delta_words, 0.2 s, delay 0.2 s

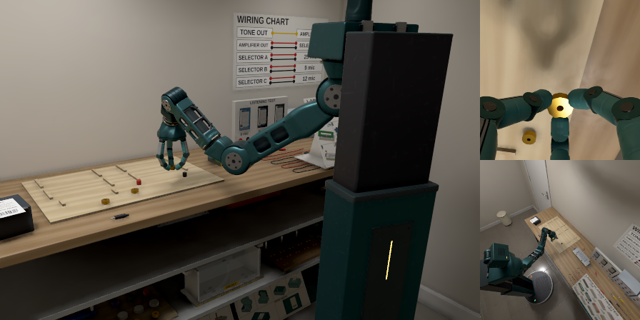R -222 413 1272, -1 100 0, 33 0 -95, 19, tips 0 -18 152, 15 9 152, -15 9 151. Base. Camera 503, 1 29 96, 100 -2 0

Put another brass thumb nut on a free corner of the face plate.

R right 71 away 76 ccw 10 close 15t500510495i487492493m512493494 B500500500
